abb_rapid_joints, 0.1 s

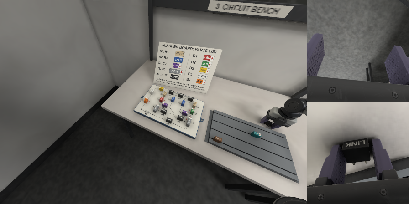R joints 65 110 -94 83 102 -64 -143, 190 -771 -4, -1 0 -100, -92 -40 1, 42. L joints 116 62 -100 85 101 -104 64, 526 452 264, 0 0 -100, 64 -77 0, 94. Torso joints 231. Base. Head -25 52. Camera 228 -32 553, 56 -26 -79, -42 -91 0
T_ROB_R: MoveAbsJ [65.1,109.7,-94.5,83.1,102.4,-64.0,-143.2], vmax, fine, tool0;
T_ROB_R: g_MoveTo 41.9;
T_ROB_L: MoveAbsJ [116.1,62.0,-100.3,85.5,101.0,-103.6,63.5], vmax, fine, tool0;
T_ROB_L: g_MoveTo 94.0;
Set_torso [230.9];
Set_base [0.0,0.0,0.0];
Set_head [-24.9,51.9];

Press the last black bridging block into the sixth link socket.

T_ROB_R: MoveAbsJ [65.0,110.9,-91.5,84.0,102.0,-66.8,-143.0], vmax, fine, tool0;
Set_base [0.1,0.0,0.0];
